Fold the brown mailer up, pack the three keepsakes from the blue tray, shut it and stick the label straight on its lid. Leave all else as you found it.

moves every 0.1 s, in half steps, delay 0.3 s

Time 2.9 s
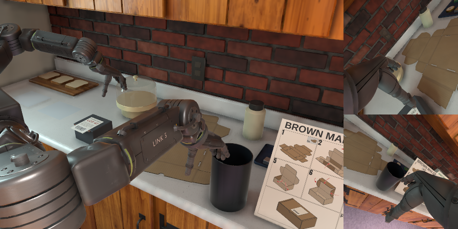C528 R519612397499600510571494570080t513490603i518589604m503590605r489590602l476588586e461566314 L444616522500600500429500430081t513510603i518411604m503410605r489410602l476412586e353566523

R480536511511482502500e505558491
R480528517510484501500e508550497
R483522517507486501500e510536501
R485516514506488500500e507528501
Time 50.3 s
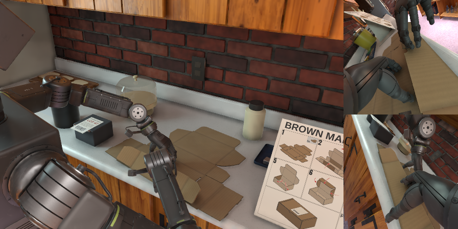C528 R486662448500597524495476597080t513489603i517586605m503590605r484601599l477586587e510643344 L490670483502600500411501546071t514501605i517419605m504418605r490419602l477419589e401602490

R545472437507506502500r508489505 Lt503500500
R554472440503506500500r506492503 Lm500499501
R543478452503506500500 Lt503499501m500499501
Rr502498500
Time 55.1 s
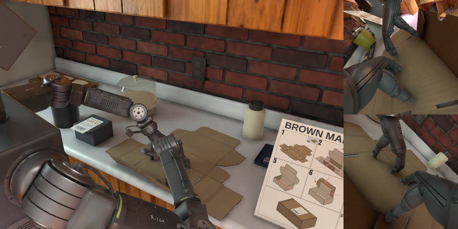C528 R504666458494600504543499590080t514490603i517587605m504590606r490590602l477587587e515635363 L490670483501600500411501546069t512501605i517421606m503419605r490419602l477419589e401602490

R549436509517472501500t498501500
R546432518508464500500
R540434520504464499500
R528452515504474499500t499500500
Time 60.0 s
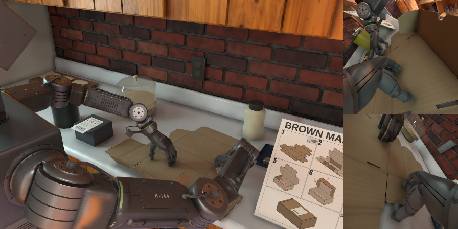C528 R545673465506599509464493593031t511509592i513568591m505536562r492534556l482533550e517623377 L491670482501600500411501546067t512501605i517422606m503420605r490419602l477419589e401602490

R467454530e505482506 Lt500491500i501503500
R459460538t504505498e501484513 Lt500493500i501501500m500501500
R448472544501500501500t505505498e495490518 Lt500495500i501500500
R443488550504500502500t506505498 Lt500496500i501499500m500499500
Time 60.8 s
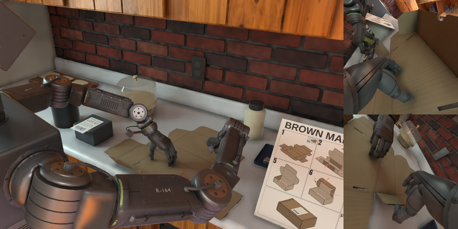C528 R536657473506599511464492593028t510511590i513568591m505536562r492534556l482533550e518617381 L490670482501600501411501546065t512500605i516423605m503422605r490419602l477419589e401603490

R458540540513498505500t501494501 Li501499500m500500501
R463540531511500503500t500495501
R472546523508500503500t498495501 Lt499501500
R482542513
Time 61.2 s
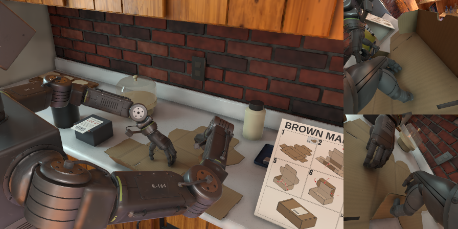C528 R526662482504599514463488592025t517515589i513568591m505536562r492534556l482533550e513622385 L490670483501600500411500546066t513499604i518422605m504420604r490419602l477419589e401602490

R494528505503500500500t498497500
Rt498498500
R500504500
Rt498499499
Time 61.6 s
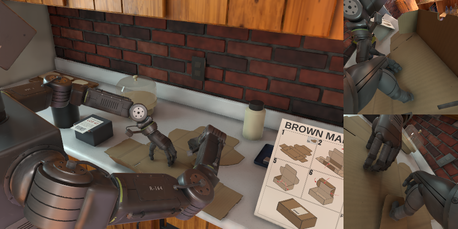C528 R522670486502598519463483591030t515510591i513568591m505536562r492534556l482533550e510625387 L490670483501600500411501546066t513499604i518422605m503421605r490419602l477419589e401602490

hold
Rt498500499
hold
hold
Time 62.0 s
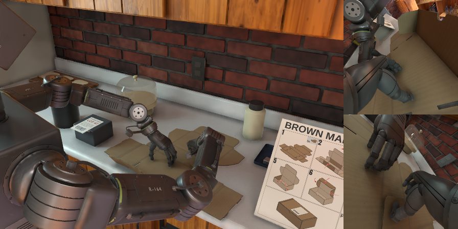C528 R521670486502598519463483591029t512510591i513568591m505536562r492534556l482533550e510626387 L490670482501600500411501546066t513499604i518422605m503421605r490419602l477419589e401602490

hold
R509488495497500500500
R522460485494500500500
R538442471492500497500
R552442456492500497500
R556444446487498501500t501500500e537462472
R548436443484494509500e533454480
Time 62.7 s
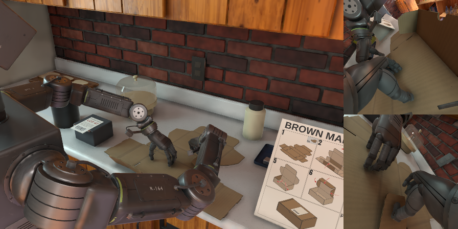C528 R525665483503599517463486592029t512510591i513568591m505536562r492534556l482533550e513623385 L490670483501600500411501546066t513499604i518422605m503421605r490419602l477419589e401602490

R537442428485488513500
R533466400490484509500
R533498373494480505500
R533516359497476503500
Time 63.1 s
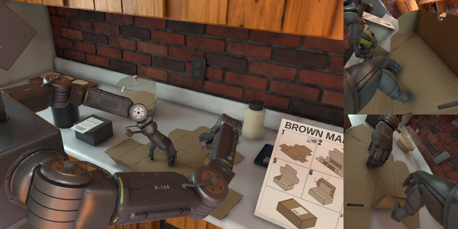C528 R533654473500600509461492592029t513510591i513568591m505536562r492534556l482533550e519616380 L490670483501600500411501546066t513499604i518422605m503421605r490419602l477419589e401602490

R535528363499478501500e525502388
R536538373499484501500e519496396
R536550386499488501500
R537558396499492501500
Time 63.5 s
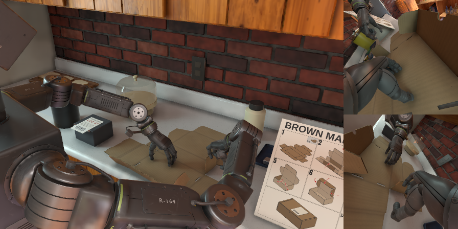C528 R539655449497600507450493586029t513510591i513568591m505536562r492534556l482533550e525618361 L490670482501600500411501546066t513500604i518422605m503421605r490419602l477419589e401602490

R532550422499494501500
R519530456
hold
hold
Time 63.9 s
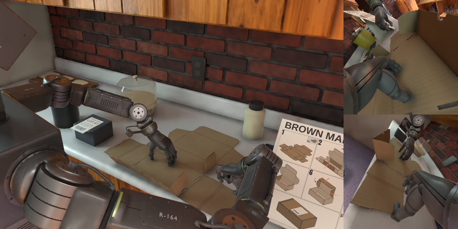C528 R546663430497600507445493583029t513510591i513568591m505536562r492534556l482533550e526619346 L490670482501600500411501546066t513500604i518422605m503421605r490419602l477419589e401603490

hold
R498524507500498500500
R495546510
R495552510500498500500
R494540508
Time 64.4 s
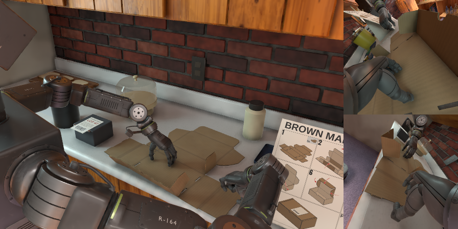C528 R547665428496600506444493583029t513510591i513568591m505536562r492534556l482533550e525620345 L490670482501600500411501546066t513500604i518423605m503421605r490419602l477419589e401603490

R492522510
R487510512
R484502515
R484500515
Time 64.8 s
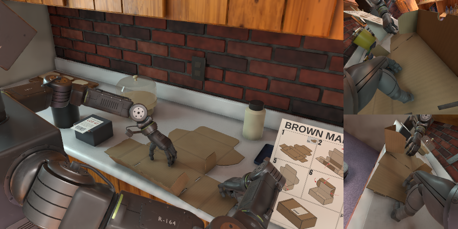C528 R546673429496600506443493582029t513510591i513568591m505536562r492534556l482533550e524623348 L490670482501600500411501546066t513500604i518423605m503421605r490419602l477419589e401603490

R487486512
R490472512
R487458515t501503499
R481450518t502504499
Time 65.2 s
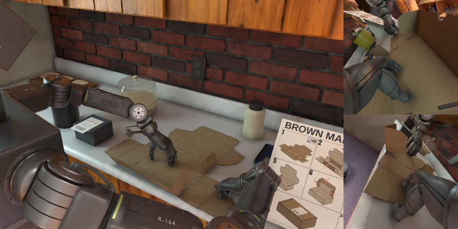C528 R544673431496600506443493582031t512509591i513568591m505536562r492534556l482533550e524623348 L490670482501600500411501546066t513500604i518423605m503421605r490419602l477419589e401603490

R472448526t502505498
R463450534t502506498e508482509
R457458539t503507497
R451468542t503508497
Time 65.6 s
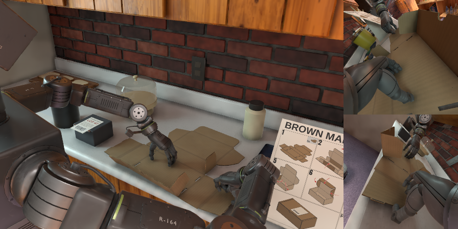C528 R542666432496600506443493582033t512507592i513568591m505536562r492534556l482533550e525620348 L491670482501600500411501546066t513501604i518423605m503422605r490419602l477419589e401603490

R454484539t503508497
R469498528t502506498
R510512493508500506500
R551524459514500512500
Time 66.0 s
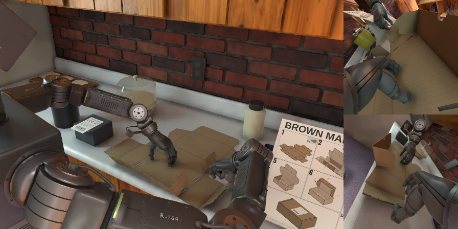C528 R536657437497600506443494582029t513511590i513568591m505536562r492534556l482533550e526618350 L490670482501600500411501546066t512500604i517423605m503422605r490419602l477419589e401603490

R571548441519500515500t500498500
R563566448518500514500t500497501
R534570472512500508500t499496501
R506560497t499496501
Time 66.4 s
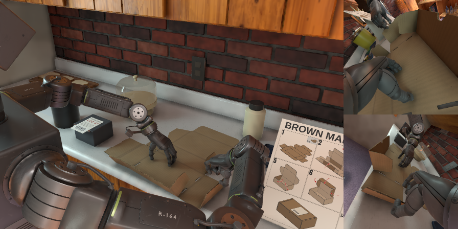C528 R539658435493599510443488581024t514516589i513568591m505536562r492534556l482533550e525620347 L490670482501600500411501546066t513499604i518422605m503420605r490419602l477419589e401603490

R481536517
R469508528
R467476530e504490502
R470454527
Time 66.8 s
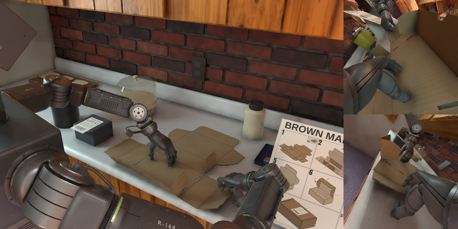C528 R544669431488598518444479580028t514512590i513568591m505536562r492534556l482533550e523625346 L490670482501600500411501546066t513500604i518422605m503421605r490419602l477419589e401603490

R468440527
R462436532
R451436542
R444438548
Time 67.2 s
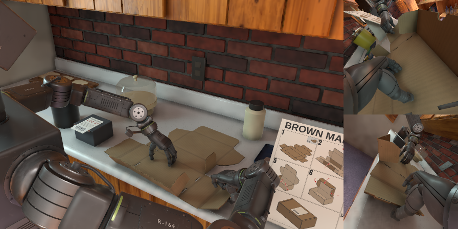C528 R539665436489598517444479580029t513511590i513568591m505536562r492534556l482533550e524622347 L490670482501600500411501546066t513500604i518422605m503421605r490419602l477419589e401603490

R438444554
R435448556
R431458560497500500500t499500500
R428468563494500497500
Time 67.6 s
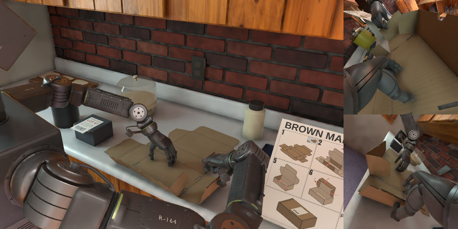C528 R530654443489598517444479580029t513511591i513568591m505536562r492534556l482533550e525620350 L490670482501600500411501546066t513500604i518423605m503421605r490419602l477419589e401603490

R428480563490500492500e497484562
R431492560488500492500e494484565
R437502555486500491500
R448506544486500491500t501500500
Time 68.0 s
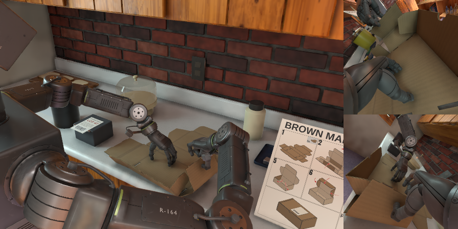C528 R519647452489598516444481581029t513510591i513568591m505536562r492534556l482533550e525619356 L490670482501600500411501546066t513500604i518423605m503421605r490419602l477419589e401603490

R488484514
R529460479t501501500
R561448458
R572450454e522462461
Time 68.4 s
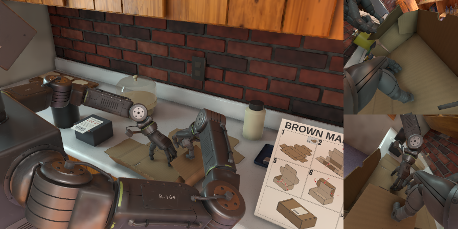C528 R507646462495600507443492582029t512510591i513568591m505536562r492534556l482533550e524616369 L490670482501600500411501546066t513500604i518422605m503421605r490419602l477419589e401602490

R577458460e521450464
R575464467e520446471
R553476478e512462481
Rt500499500
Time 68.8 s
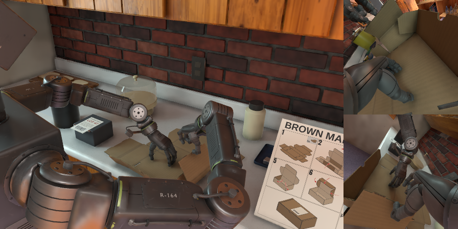C528 R517637455496600506443493582028t513511591i513568591m505536562r492534556l482533550e527609362 L490670482501600500411501546066t513500604i518422605m503421605r490419602l477419589e401603490

hold
hold
hold
L494502500
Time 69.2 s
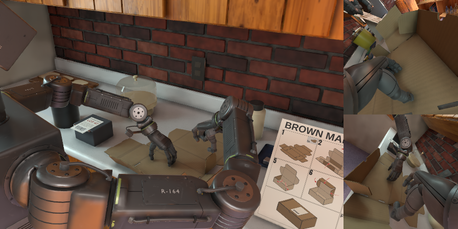C528 R526633451496600506443493582029t513511591i513568591m505536562r492534556l482533550e529604360 L490670482501600500411501546066t513500604i518422605m503421605r490419602l477419589e401603490

L494476500
L497440500e495462507
R490500504t500498501i500503502 L496406498t500501500i500499500e490444509
R453510526497500497500t500493507i500509508 L492390497t500503500i500497500m500498500r500498501l500498499e487440509
R412526555495500494500t500489512i500512513 L486396497499498499500t500507500i500493500m500494500r500494501l500495498e478446509
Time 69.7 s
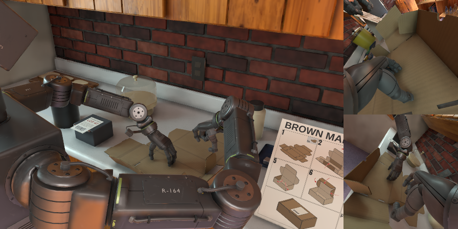C528 R526634452496600506443493582029t513510591i513568591m505536562r492534556l482533550e529604360 L490668483500600500411500546067t513500604i518421605m503420605r490419602l477419589e400600491

R390538578492500494500i500509510 L469426501497486494500t500509499i500492499m500491500r500492500l499494497e457460512
R393548579492500494500t500495506 L452460506498474489500t500507499i500494499r500494500e427468515
R422568554 L437486506496464484500e413478514
R456588526t500499501 L430496504497462481500l500499499e409480510
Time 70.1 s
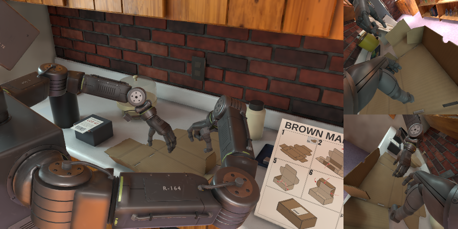C528 R517637457498600504443496582044t513502600i513580602m505536562r492534556l482533550e527605368 L489650482501600500411501545078t513505604i518415605m503416605r490415603l477415587e395590493

R486604505 L429500500497462481500e412480504
R497606497 L431500498497462481500
R500598497 L432500497495462483500
R500586497 L432500500495462483500
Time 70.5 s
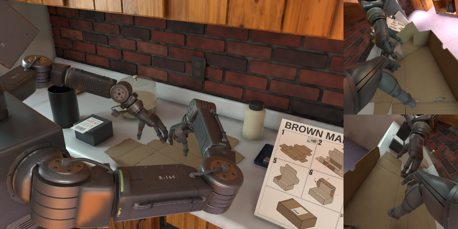C528 R505647467500600500443500582047t513499604i513581605m505536563r492534556l482533550e524609375 L480647484509600500404509528081t512510603i518411604m503411605r490410603l476413586e383586495

R499564499 L432502500495462483500
R499544499 L431500501497462481500
R500532497 L431500501497462481500
R500526497 L432500502497462481500
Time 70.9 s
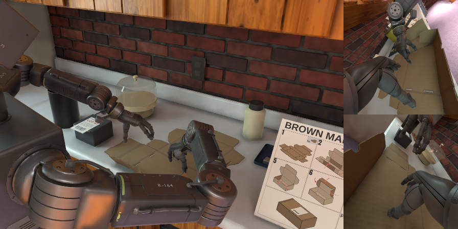C528 R505667467499600500443499582048t513498604i513581605m505536562r492534556l482533550e520619375 L467647484522598502402522502081t513510603i518411604m503410605r490410603l477415587e361588494

R500526494 L435502503497462481500
R502526496t500501500 L436504504497462481500
R503526497499500501500 L437504506497462481500
Ri501499500 L445506502498462483500
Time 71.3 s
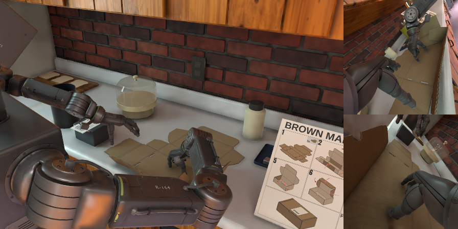C528 R505670467500600501443500582049t512497604i512581604m505536563r492534556l482533550e519620376 L454647485532595506408533478081t513510603i518411604m503410605r490410603l477415587e345596488

R502526496 L488522487501472486500
Rt500502500 L538540471503480486500
L576556458506488486500e595568536
Rt501502500 L584558456508490488500
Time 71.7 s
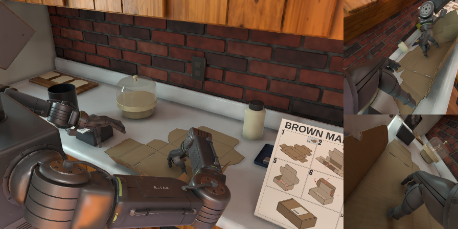C528 R505670467500600500443500582049t512497604i512581604m505536563r492534556l482533550e519620376 L443648485540591513420542457081t513510603i518411604m503410605r490410603l477415587e336599483

L575552464508492490500
Ri501498501 L560540480506492492500
L530514516
Rt501502500 L505492550
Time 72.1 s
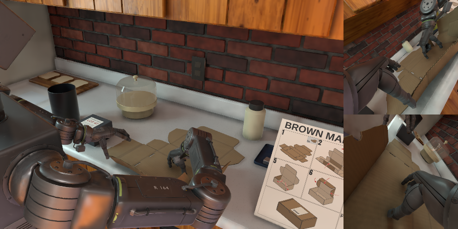C528 R505670467501600500443500582049t513497603i512582604m505536563r492534556l482533550e519620376 L455657479546586520427550453081t512510603i518411604m503410605r490410603l477415587e353611488

L502478568494500503500
Ri501497501 L520476563485504508500
L549482548477506513500e536458521
Rt501503500i501497501 L572488529472506517500
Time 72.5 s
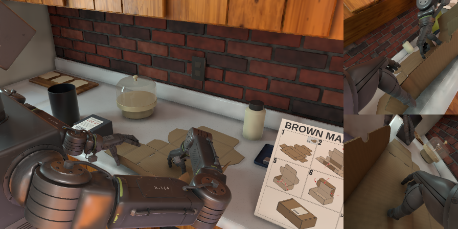C528 R505670467501600500443500582049t513498603i513582604m505536563r492534556l482533550e519620376 L460659482548585523430553452081t513511603i518411604m503410605r490410603l477415587e355612489

L585498507472504523500
Ri501497501 L584506486473502530500
Ri501496501 L574516468479500536500t502498501
L560524456485498540500
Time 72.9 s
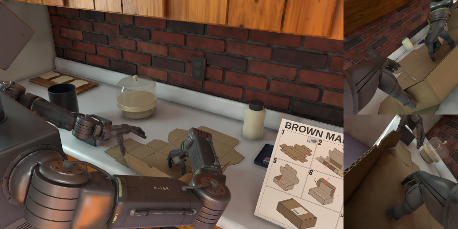C528 R505670467500600501443500582049t513497603i513581604m505536563r492534556l482533550e519620376 L468656490541591509425540447081t512512603i518411604m503410605r490410603l477415587e364606493

L545530448490498542500t503497501e608480497
L530534443494498538500e595482492
L514536441496498528500e571496489
Rt499503501i500495501 L503534446496498517500t503500500
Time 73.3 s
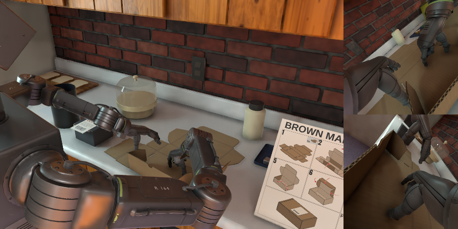C528 R505670467500600501443500582049t513497603i513582604m505536563r492534556l482533550e519620376 L480660484521598497419516444081t511511603i518411604m503410605r490410603l477415587e384602494

L499524463
Rt498504501 L498512483500500503500t502502500
hold
Lt504503499
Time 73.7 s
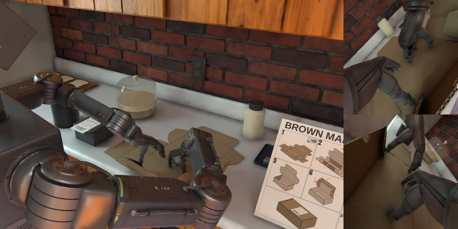C528 R505670467500600501443500582049t513498603i513582604m505536563r492534556l482533550e519620376 L482665475505600495418501443081t513508604i518411604m503410605r490410603l477415587e393601493

Ri501496500 Lt504504499
Lt505504499
Lt505504499
Rt499505500
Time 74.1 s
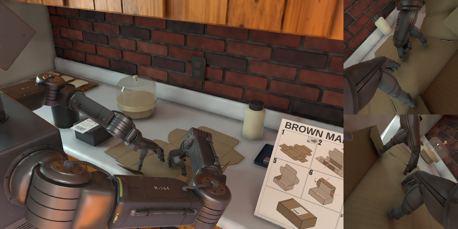C528 R505670467500600501443500582049t513497604i512581605m505536563r492534556l482533550e519620376 L481666473504600495418500443081t511508604i518411604m503410605r490410603l477415587e394602492

Rt499506500i501495501 Lt505504498
L503500503
L502486523500500494500
L501466545502500490500t503503499
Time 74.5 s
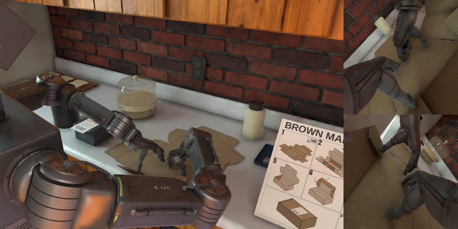C528 R505670467500600500443500582049t513497604i512581604m505536563r492534556l482533550e519620376 L481666473504600495418500443081t512509603i518411604m503410605r490410603l477414587e394602492

Ri501494502 L490452558504502480500t499500500
Ri501493502 L485444557504506472500
L488444552504516475500t500499501
Rt499506500 L501444548502528485500t499499501
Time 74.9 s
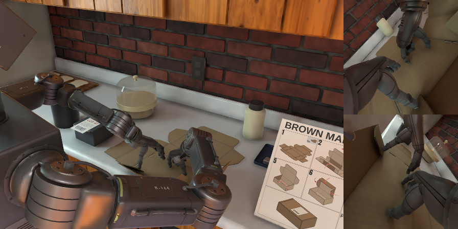C528 R505670467501600500443500582049t513498604i513582604m505536563r492534556l482533550e519620376 L482663477507600495418503443081t516513602i518411604m503410605r490410603l477414587e389600493

L511444547500536492500t498499501e473446506
Rt499507500i501492501 L514444545500536494500
L510460532502526496500
Rt499508500 L506480516
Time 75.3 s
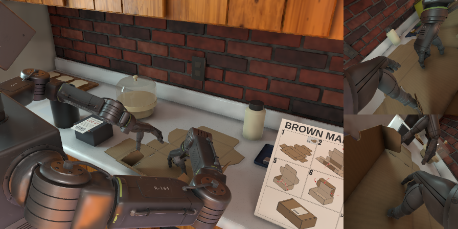C528 R505670467500600500443500582048t513498604i513582604m505536563r492534556l482533550e519620376 L480653486520598495413515454081t515512603i518411604m503410605r490410603l477414587e380595495

hold
Rt499509500
Ri501491501
Rt500510500
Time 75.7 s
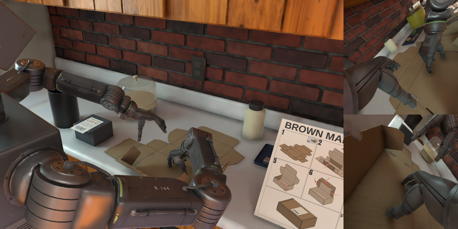C528 R505670467500600500443500582048t513498604i513582604m505536563r492534556l482533550e519620376 L482646491521597493407518467081t513511603i518411604m503410605r490410603l477413586e379589495

hold
Ri501490502
Rt499511500
Ri500489502 L503502503
hold
L503502503
Ri501488501
